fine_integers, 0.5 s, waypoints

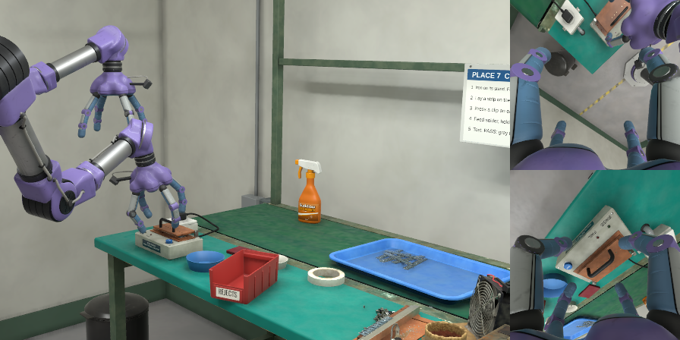R 700 -202 106, 25 -10 -96, 89 -38 27, 125, tips 0 -68 180, 69 0 177, 0 76 180, -71 0 177. L 738 -9 358, 0 0 -100, -39 -92 0, 195, tips 0 110 179, 110 0 179, 0 -110 179, -110 0 179. Camera -902 -1278 616, 89 42 -19, 43 -90 1
70000,-20211,10615,24261,16063,2274,12460,0,-6801,17956,6925,-21,17728,-2,7619,18017,-7066,4,17723,73750,-859,35817,-30788,6228,-2,19540,0,10979,17881,10987,-2,17877,-2,-10986,17877,-10986,2,17877

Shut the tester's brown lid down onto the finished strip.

66568,-20971,16146,24052,15935,2426,19540,0,-10951,17891,10958,7,17854,-2,10990,17888,-11034,1,17894,73747,-845,35824,-30785,6225,-11,19540,0,10979,17881,10987,-2,17877,-2,-10987,17877,-10987,2,17877
